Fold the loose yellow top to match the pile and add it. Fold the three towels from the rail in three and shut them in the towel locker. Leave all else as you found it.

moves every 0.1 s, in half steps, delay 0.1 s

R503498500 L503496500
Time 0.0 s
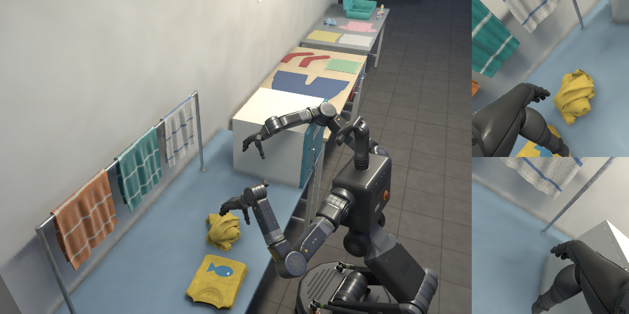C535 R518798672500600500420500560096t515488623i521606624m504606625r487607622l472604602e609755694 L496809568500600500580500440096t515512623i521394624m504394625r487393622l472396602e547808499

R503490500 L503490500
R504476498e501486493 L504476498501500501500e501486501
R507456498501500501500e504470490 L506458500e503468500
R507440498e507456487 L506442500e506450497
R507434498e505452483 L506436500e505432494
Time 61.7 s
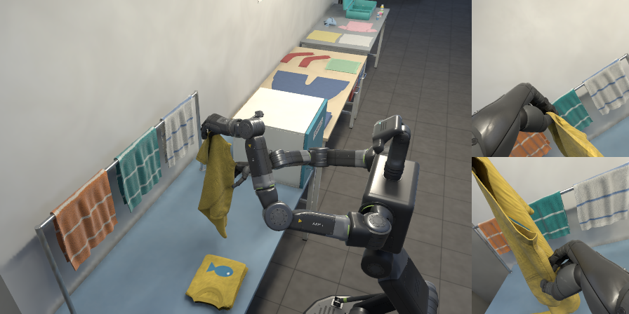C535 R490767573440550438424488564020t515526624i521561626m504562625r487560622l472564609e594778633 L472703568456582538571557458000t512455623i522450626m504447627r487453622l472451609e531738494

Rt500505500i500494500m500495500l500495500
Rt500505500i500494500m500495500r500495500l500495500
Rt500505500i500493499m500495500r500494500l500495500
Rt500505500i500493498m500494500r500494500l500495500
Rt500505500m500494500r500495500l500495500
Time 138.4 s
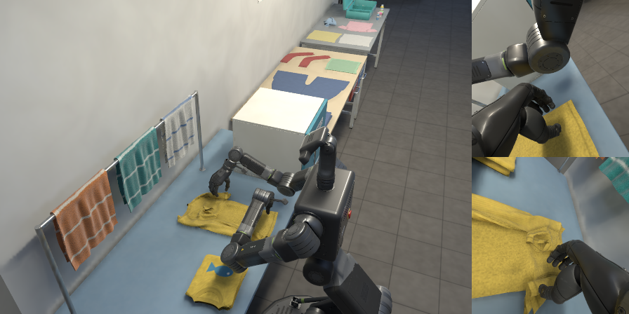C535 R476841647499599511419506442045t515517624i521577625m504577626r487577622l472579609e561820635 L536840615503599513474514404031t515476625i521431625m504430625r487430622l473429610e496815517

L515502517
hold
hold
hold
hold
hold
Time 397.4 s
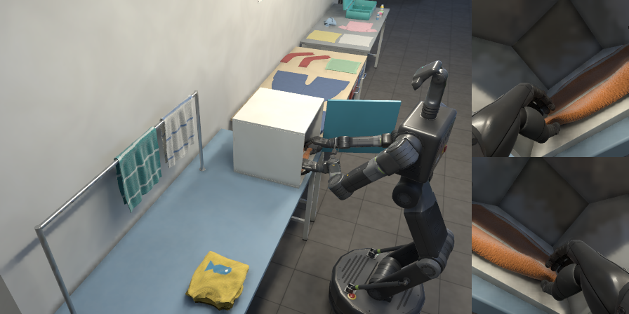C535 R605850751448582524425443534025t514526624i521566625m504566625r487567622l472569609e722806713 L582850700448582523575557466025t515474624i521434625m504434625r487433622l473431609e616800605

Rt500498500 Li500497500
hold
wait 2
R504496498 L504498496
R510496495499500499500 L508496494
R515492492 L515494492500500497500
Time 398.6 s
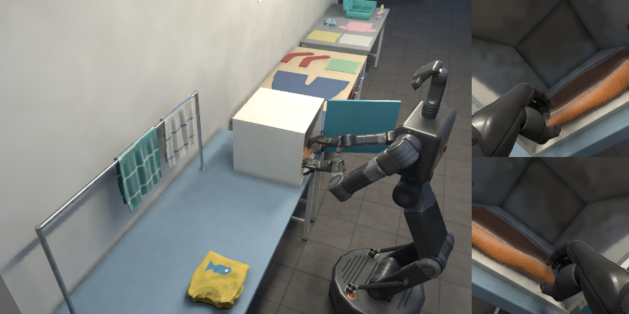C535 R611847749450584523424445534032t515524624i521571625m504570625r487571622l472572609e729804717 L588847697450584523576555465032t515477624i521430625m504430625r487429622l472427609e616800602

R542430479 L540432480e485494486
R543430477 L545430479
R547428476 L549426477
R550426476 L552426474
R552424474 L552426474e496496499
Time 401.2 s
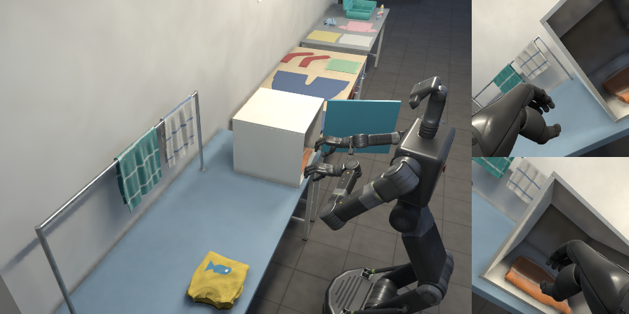C535 R608816693449584519422446531032t515524624i521571625m504570625r487571622l472572609e729789689 L587816640449584520578555470032t515477624i521430625m504430625r487429622l472427609e596799552

B485568511
B486566511
B487562511
B487557510
B488551509
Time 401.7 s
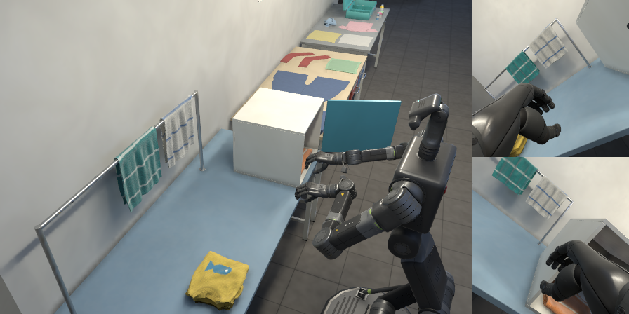C535 R590816656449584518421446527032t515524624i521571625m504570625r487571622l472572609e712789657 L572816602448584518579555473032t515477624i521430625m504430625r487429622l472427609e585799515

B491543507
B493536506
B494527504
B496517503
hold
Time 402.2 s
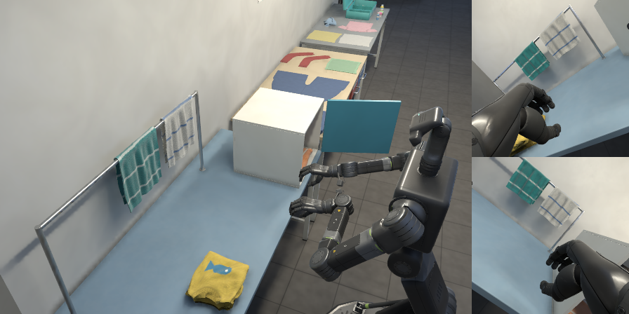C535 R580815632448584516420446525032t515524624i521571625m504570625r487571622l472572609e702789637 L563816578448584517580555475032t515477624i521430625m504430625r487429622l472427609e578799492

B504503502
B512507503
B523513505
B532519507
B540525509
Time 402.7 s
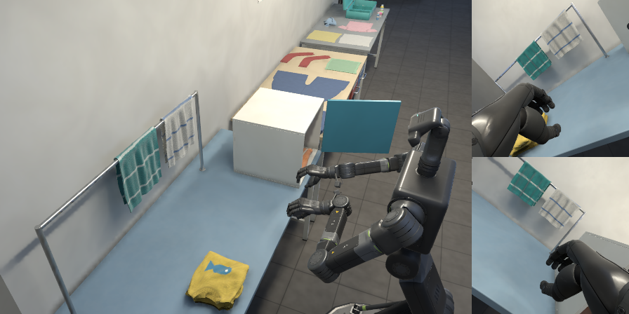C535 R573815631447584515420445524032t515524624i521571625m504570625r487571622l472572609e689789636 L556815576447583516580555476032t515477624i521430625m504430625r487429622l472427609e569799488

B548530511
B553533512
B556534513
B558535513
B559536514
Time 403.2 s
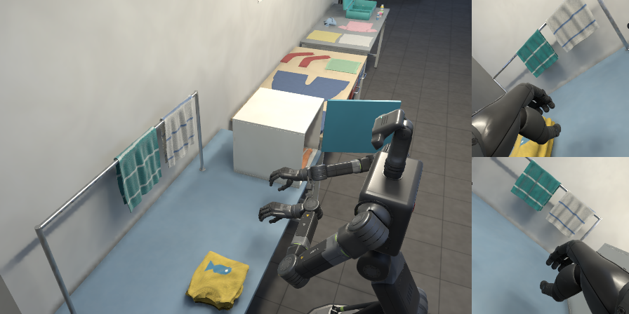C535 R540816626447584513419446521032t515524624i521571625m504570625r487571622l472572609e661789636 L526816571447584514581555479032t515477624i521430625m504430625r487429622l472427609e545799484

B558536514
B555534513
B551531511
B544527510
B538523509
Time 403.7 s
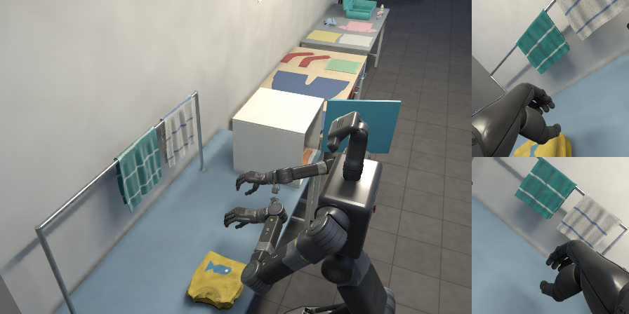C535 R500816618447584511418446517032t515524624i521571625m504570625r487571622l472572609e621789635 L488816563447584511582555483032t515477624i521430625m504430625r487429622l472427609e512799478

B528517507
B520512504
B509506502
hold
hold
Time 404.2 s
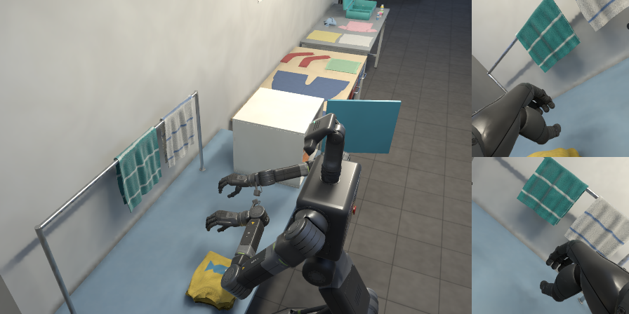C535 R482816614447584510417446516032t515524624i521571625m504570625r487571622l472572609e603789633 L472816559446584510582555485032t515477624i521430625m504430625r487429622l472427609e498800474

hold
hold
hold
hold
hold
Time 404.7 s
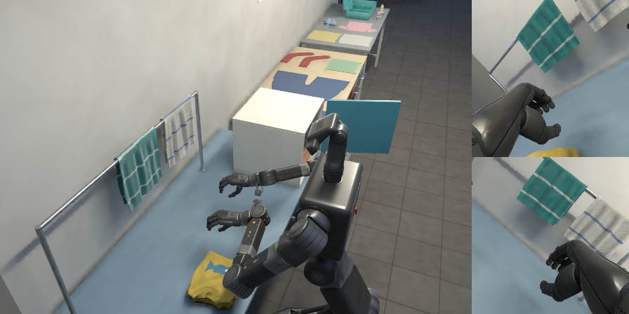C535 R483816615447584510417446516032t515524624i521571625m504570625r487571622l472572609e603789633 L473816559446584510582555485032t515477624i521430625m504430625r487429622l472427609e498799474

hold
hold
R497492497496502502500t500501500 L494492497506500500500
R490486499490504505500i500498500m500499500r500499500l500499500 L486486495511500500500t500499500r500501500l500501500
R483476501483506509500t501505499 L477478492518498498500i500501500m500501500
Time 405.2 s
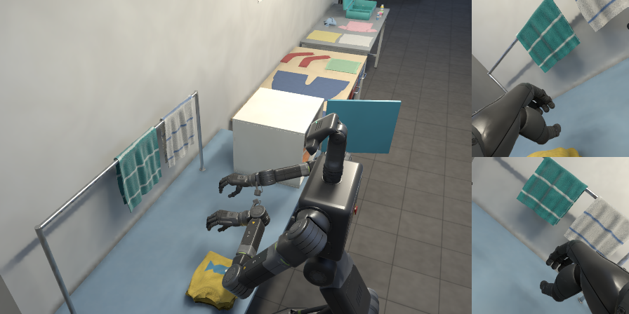C535 R483816615446584509418446516032t515524624i521571625m504570625r487571622l472572609e603789633 L472815559446584511582555485032t515477624i521430625m504430625r487429622l472427609e498799474

R479470502479508513500t500501500i500499500m500498500r500498500l500498500 L471472492525498496500t500498500i500502500m500502500r500502500l500502500
R477464504474510516500t501504500i500499500m500499500 L463464493531498496500t500494499m500501500
R475462504471510516500t501511498i500494499m500497499r500498500 L459460491534498496500t500498500m500501500r500502500l500502500
R472460504468510517500t500501500i500499500m500499500l500499500 L456458491534498496500t500494499i500503500m500501500
R466458504469510518500t500507498i500495499m500497499r500498500l500498500 L455458493537498496500t501488497i500506499m500504499r500502500l500502500e488488472
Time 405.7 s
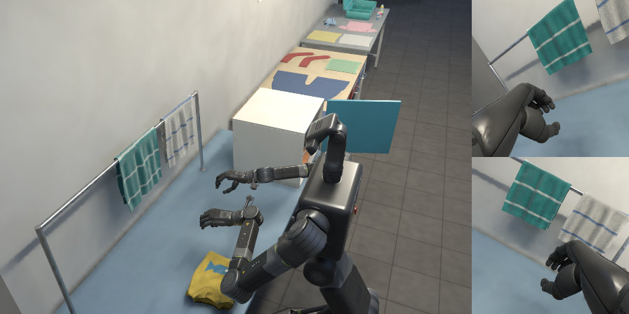C535 R478809615438579498425442532023t516530624i521567625m504568625r487569622l472571609e601793630 L465809558448581527584555498026t515472624i521432625m504431625r487431622l472429609e496799468

R466456504469512518500t499495502i500501501m500499501 L452458493535498497500t500499500i500501500m500501500
R466456504469512518500t500501500i500499500m500500501r500498500l500498500 L450456494535498497500t501494499i500504499m500502500r500502500l500502500
R466456504469512518500t500495502i500501501m500500501r500499500 L449454493534496496500t499506502i500499501r500501500
R463456504471510516500t500503500i500498500m500499500r500498500l500498500 L449454493535496495500t500500501i500501500m500501500r500502500l500502500
R462456505471510516500t501509498i500495499m500497499r500499500 L449456493537498496500t501493498i500505499m500503499r500501500
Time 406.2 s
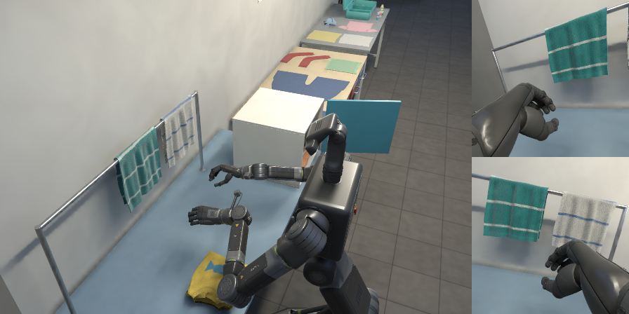C535 R469798616427566485437443554020t515531624i521565625m504567625r487566621l472568609e595799624 L453798558450572548585550515016t516466623i521436625m504434625r487434622l472432609e494796462

R462454505468510517500t499500500i500498500m500497500r500498500e457518473 L447456495535498497500t500502500i500501500m500502500r500502500l500502500e492490482
R462454505468512517500t500497500m500498500r500499500e455520469 L446456496535498497500r500501500e490488488
R462454505469512518500e452520463 L445452495534498496500m500500501
R461454504469512518500 L445452495535498495500
R461452504469512518500 L443452496535498495500
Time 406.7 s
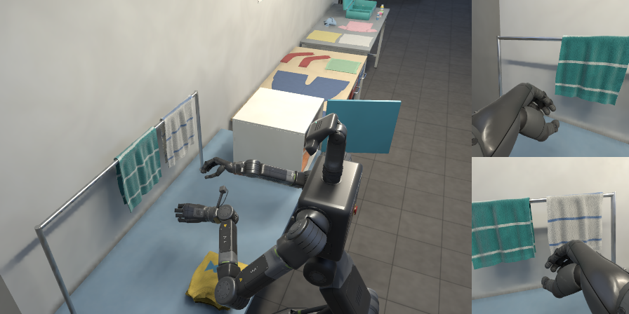C535 R459787618417551476450452572017t515531624i521563625m504563625r487564621l472567609e584804617 L440787558451556566587540530018t515469624i521437625m504436625r487436622l472434609e492794458

R458450504471512516500 L442452498535496497500
R456450506469512518500 L442452498535496497500
R453450506469510518500 L441450499535496497500e491492513
R453450506469510518500 L438450499535498497500e488488516
R452448507471512516500e434486471 L435448499535498497500e486488520
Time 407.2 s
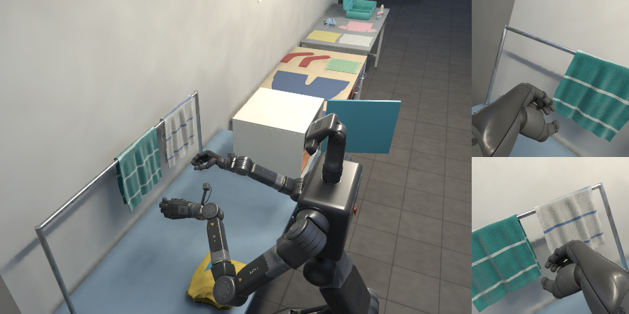C535 R448776619409531474464467587018t515531624i521563625m504563625r487564621l472567609e570807606 L426776558451537579587527542019t515470624i521437625m504436625r487436622l472434609e491793460

R451448506468512517500e436476484 L435448499534498496500e489488526
R449446507469512518500e439470495 L434446501534498496500e487486532
R449446507469510518500e438466493 L432448502535496495500e487484537
R451450509472510515500e442464498 L435452502534496496500
R455452507474510514500e448462500 L443454502530498498500
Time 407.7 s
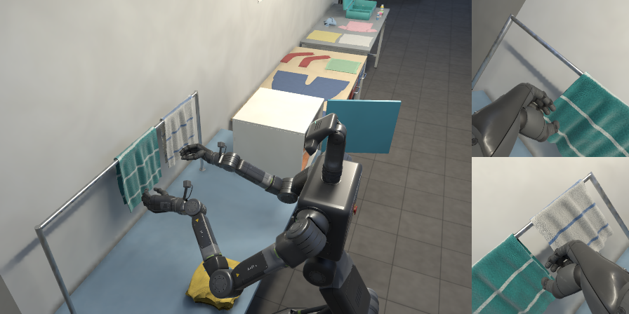C535 R435763621403512477475486596018t515531624i521563625m504563625r487564621l472567609e555801602 L409763559450515585587511549019t515470624i521437625m504436625r487436622l472434609e487789466

R465462505479508511500e459466506 L455462501523498499500
R476470502486506509500e472472509 L467472500516498498500
R489484500493504504500 L483482501510498498500
R499490501497502503500
hold
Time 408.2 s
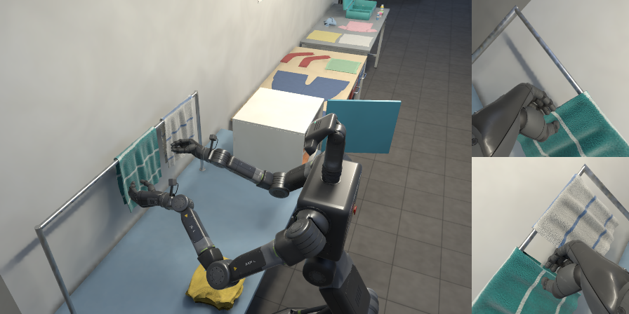C535 R426754622402500482482499598018t515531624i521563625m504563625r487564621l472567609e546794603 L398755560449500586586500551019t515470624i521437625m504436625r487436622l472434609e485786473

hold
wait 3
R503498500 L504498501
hold
hold
hold
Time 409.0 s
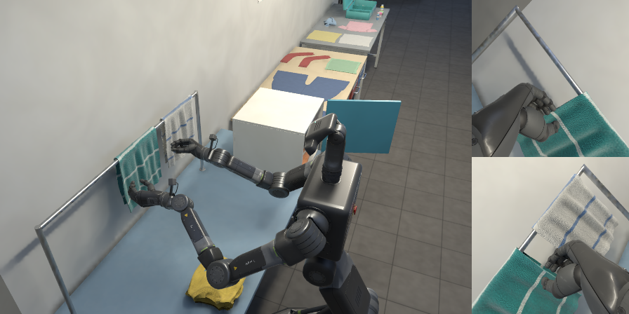C535 R427754623402500482482500598018t515531624i521563625m504563625r487564621l472567609e546794603 L398754560449500586586500551019t515470624i521437625m504436625r487436622l472434609e485786473

R493496502e493490507 L493500502
R483496506e488480513 L483500506
R469494512e479468519 L471502511
R461494515499500499500e473466511 L462502514
R458492515e466464504 L458502515
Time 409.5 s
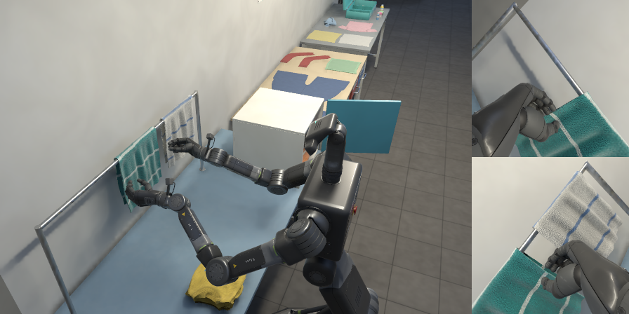C535 R421754625402500482482500598018t515531624i521563625m504563625r487564621l472567609e543790605 L393755562449500586586500551019t515470624i521437625m504436625r487436622l472434609e484784476

R459492514 L459500517
R464494512 L464498515
R468496511 L469498512
R476498508 L476498511
R483496506 L483496509
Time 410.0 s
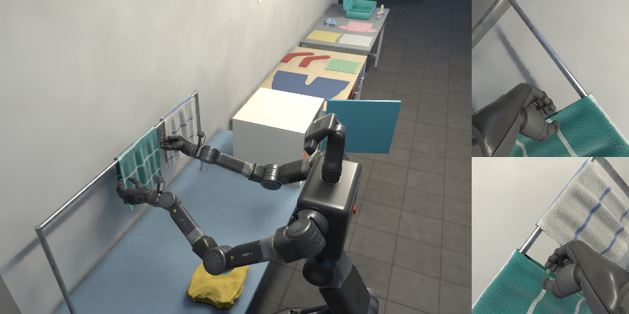C535 R413753628402500482482500598018t515531624i521563625m504563625r487564621l472567609e537784604 L385756565449500586586500551019t515470624i521437625m504436625r487436622l472434609e482779482

R489498503 L490496507
R494496503 L493496504
L499498501
hold
hold
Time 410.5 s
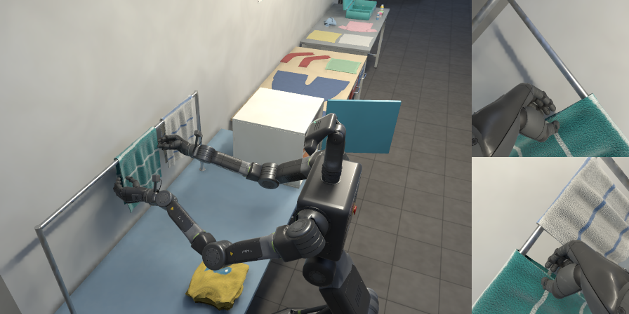C535 R410753629402500482482500598018t515531624i521563625m504563625r487564621l472567609e534781603 L382756567449500586586500551019t515470624i521437625m504436625r487436622l472434609e482777486

hold
R499498499 L499498501
R496498499 L497498506
R490498496 L496496510
R490498493 L498496511499502501500
R491496489 L502496513
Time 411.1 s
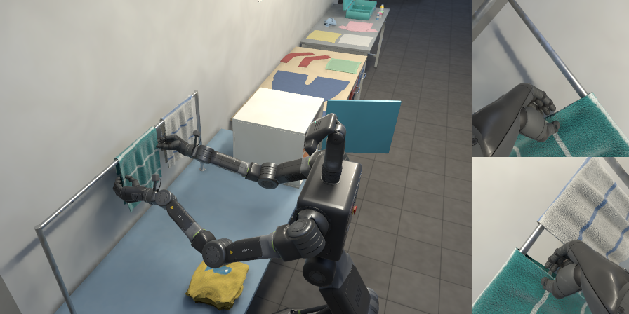C535 R408753628402500482482500598018t515531624i521563625m504563625r487564621l472567609e533781602 L381756568449500586586500551019t515470624i521437625m504436625r487436622l472434609e482776487

R494496486 L506496514
R495496485 L509498514
R495496485 L509498514
R497498486 L509498511
R498498490 L509496508
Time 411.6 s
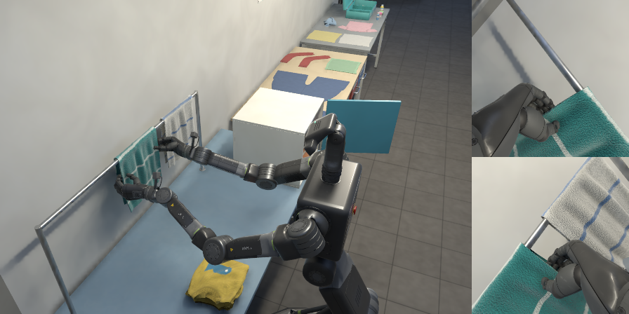C535 R406753625402500482482500598018t515531624i521563625m504563625r487564621l472567609e531779599 L382756572450500586586501550019t515470624i521437625m504436625r487436622l472434609e482775491

hold
R503498497 L504496501
hold
hold
hold
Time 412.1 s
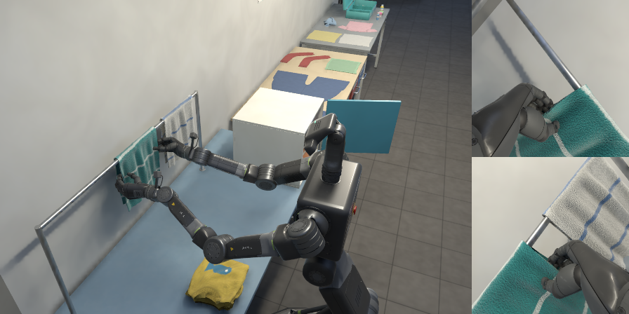C535 R406753624402500482482500598018t515531624i521563625m504563625r487564621l472567609e531780599 L382756573450500586586501550019t515470624i521437625m504436625r487436622l472434609e482775491

hold
hold
hold
hold
hold
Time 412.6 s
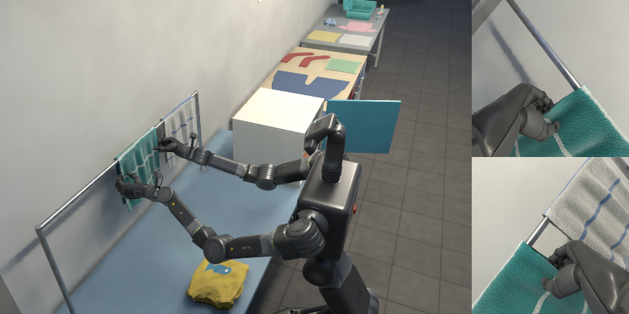C535 R406753624402500482482500598018t515531624i521563625m504563625r487564621l472567609e531780599 L382756573450500586586500550019t515470624i521437625m504436625r487436622l472434609e482775491

hold
hold
Ri500498500m500498500r500498500l501497500 Lt500499500i500502500m500502500r500502500l500503500
Rt500503500i500495500m500495500r500495500l501495500 Lt500496500i500504500m500505500r500505500l500506500
Ri500495500l500495500 Li500504500m500505500r500505500
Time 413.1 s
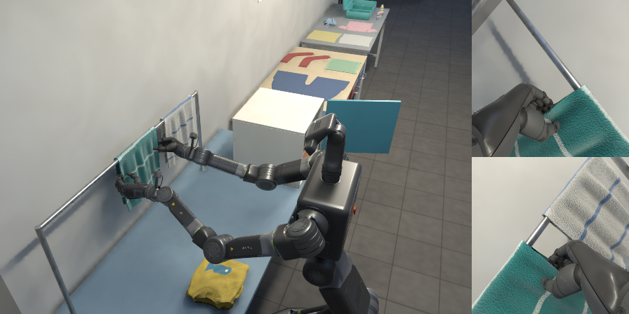C535 R406753624402500482482500598015t515531624i521561626m504561625r487562622l473564609e531780599 L382756573450500586586501550016t515469624i521439625m504438625r487438622l472437609e482775491

Rt500503501i500494500m500495500r500495500l500495500 Lt500496500i500505500m500505500r500505500l501506500
Rt500503501i500494500m500495500r500495500l500495500 Lt500497500i500505500m500505500r500505500l501506500
Rt500504500i500494500m500495500r500495500l500495500 Lt500497500i500505500m500505500r500505500l500506500
Rt500506500i500494500m500495500r500495500l500495500 Lt500497500i500505500m500505500r500505500l500506500
Rt500506500i500494499m500495500r500495500l500495500 Lt500496500i500505500m500505500r500505500l500506500
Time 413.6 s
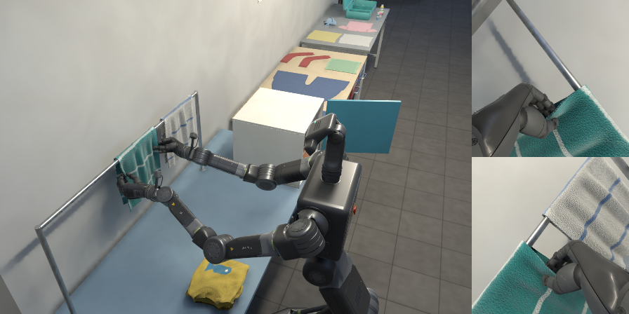C535 R406753624402500482482500598003t515536625i521553626m504554625r487555622l472557609e531780599 L382756573450500586586500550004t515464624i521445625m504445626r487445622l472445610e482775491

Rt500506500i500494499m500495500r500495500l500495500 Li500506500m500505500r500505500
Ri500494498m500494499r500495500l500495500 Lt500495500i500506499m500506500r500506500
Rt501520493i499488496m500494497r500496500 Lt500494499i500506498
Rt504537482i498480491m501490494 Lt500492498i499506498m500503498
Rt506550470i496473486m501486492 Lt503473489i498515493m501508495
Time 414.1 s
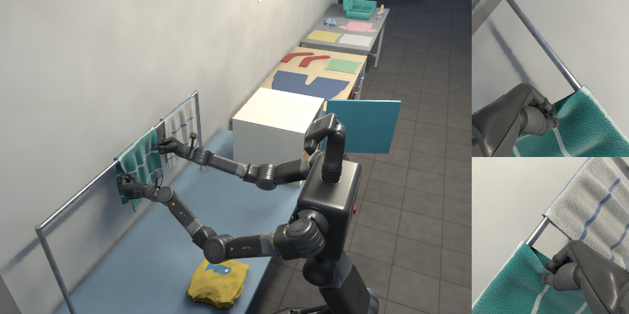C535 R406753624402500482482500598000t516537626i521551626m504550626r487547622l472550609e531780599 L382756573450500586586500550000t515464625i522449626m504451627r487453622l472451610e482775491

Lt505459478i497524488m501512492
Rm500486492 Lt507454472i497527485m501515491
hold
Ri496473485
hold
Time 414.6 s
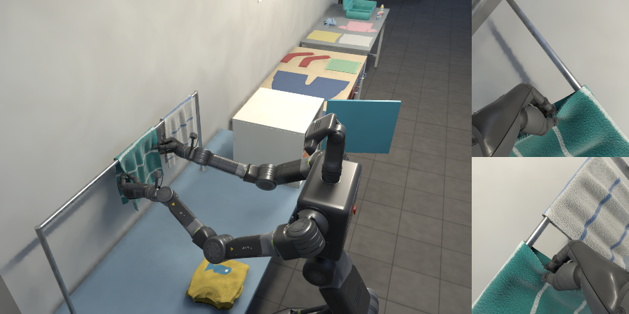C535 R406753624402500482482500598000t517538625i522550626m506551626r487547622l472550609e531780599 L382756573450500586586500550000t516462625i521449626m505450626r487453622l472451610e482775491

hold
Lt506455472i496528485
hold
R504496498
Lt506454472
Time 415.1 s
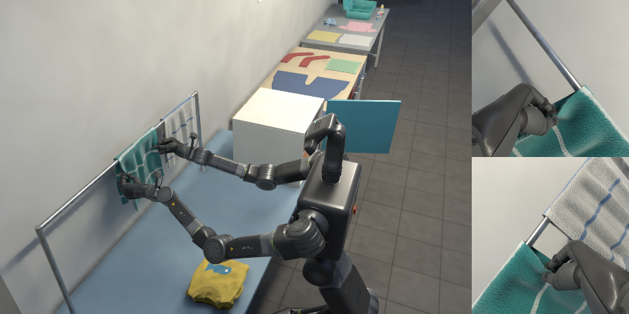C535 R406753624402500482482500598000t517539625i522551626m506551626r487547622l472550609e531780599 L382756573450500586586500550000t516462625i522450626m505450626r487453622l472451610e482775491

Lm501516491
hold
hold
hold
Lm502513492
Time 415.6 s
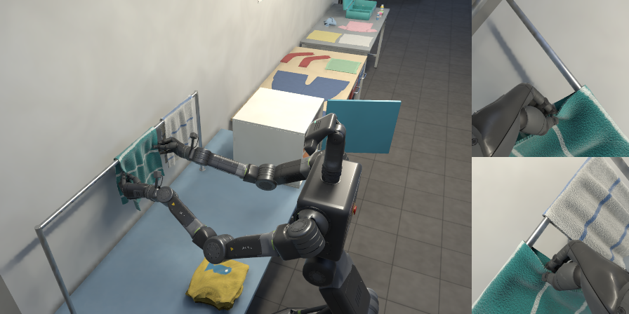C535 R406753624402500482482500598000t517539625i522551626m506551626r487547622l472550609e531780599 L382756573450500586586500550000t516462625i522449626m503453625r487453622l472451610e482775491

hold
L504496498
R506496497500498500500 L507494496
R511494494499498499500 L511490494500498497500
R518492492498500496500 L520486491498498496500e494500483
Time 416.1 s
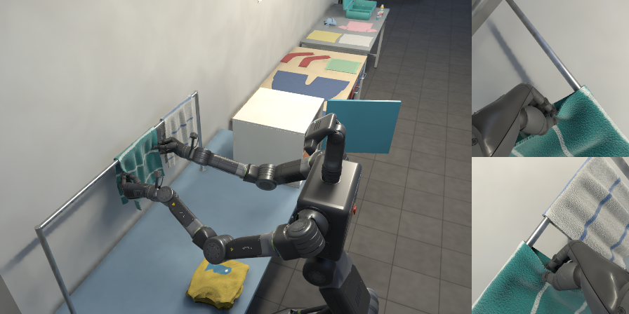C535 R406753624402500481481500598000t517539625i522551626m506551626r487547622l472550609e531780599 L383755573450500586586500550000t516462625i522449626m504453626r487453622l472451610e482775491

R527490489498500496500 L528482488497498494500
R535488486497500494500e519512518 L536480482496500493500
R542486482497500494500e522514521 L542478479497500492500
R549482480497500492500e525510529 L547474476498500490500
R554480477497498489500e524512528 L554474474497500489500
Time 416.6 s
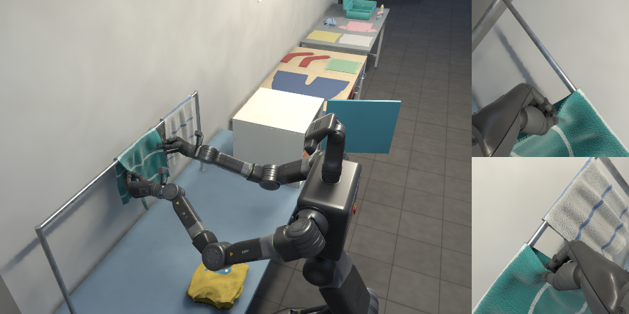C535 R413751621402504481482503598000t517539625i522551626m506551626r487547622l472550609e535783602 L390751569449505586586496552000t516462625i522449626m504453626r487453622l472451610e481777485

R564474475495498487500e525512526 L563470471494500489500
R570472472494500489500e523512519 L568470465494500489500
R575470469494500489500 L572472464494500489500
R577474471495500487500 L572476461495502487500
R577482471494498489500 L571484462495502490500e500508467
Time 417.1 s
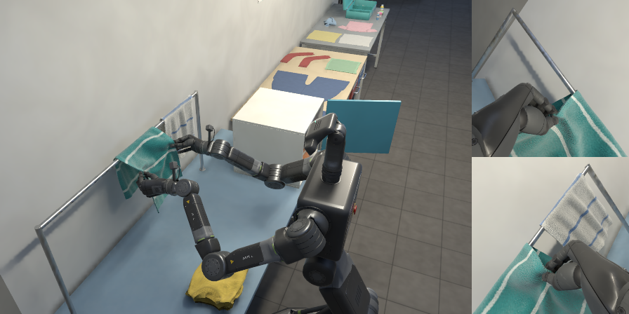C535 R429746615403513481482509598000t517539625i522551626m506551626r487547622l472550609e541786608 L405746562449514585585490552000t516461625i522449626m504453626r487453622l472451610e481780476

R574490474495500490500 L570490464495500490500e502510469
R576496472497500492500 L571496465497500492500e506512470
R576496472497500494500 L572496464497500492500e509514473
R577496471497500494500 L572496461497500494500e509514473
R576498472497500494500 L572496464497500494500e508514477
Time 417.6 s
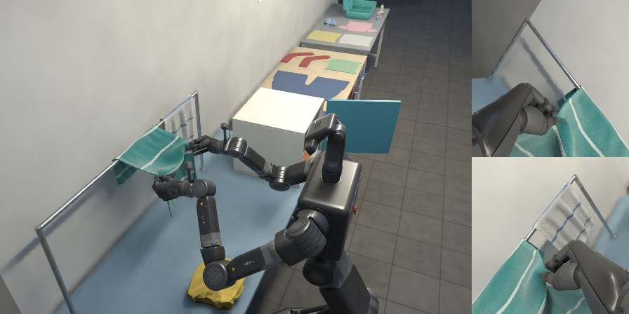C535 R447745608404519480482514597000t517539625i522551626m506551626r487547622l472550609e547791609 L422745553451520585584485552000t516461625i522449626m504453626r487453622l472451610e483782468

R576496472497500492500 L570496464497500494500e506510479
R573498472 L570496464498500493500e506508481
R570496472497500494500 L568496465497500494500
R569498474497500494500e513508504 L567498467497500494500
R567496475 L564498470
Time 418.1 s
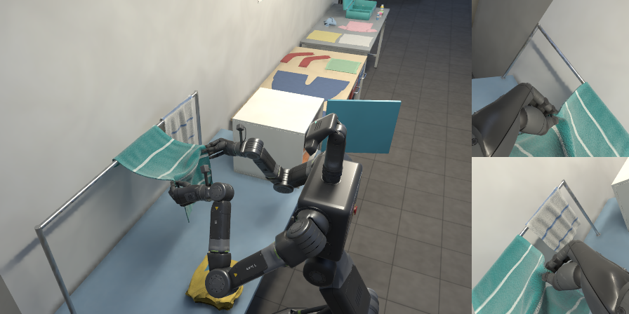C535 R466745601405524480484517597000t517539625i522551626m506552626r487547622l472550609e552795610 L440745543452525584583482553000t516461625i522449626m504453626r487453622l472451610e485786463

R566498474498500496500 L563498468498500496500
R564498475 L561496470e503504491
R561498475498500496500 L558496470498500496500e501500493
R556498478 L554496474e501500496
R550496479 L549498477e503502500
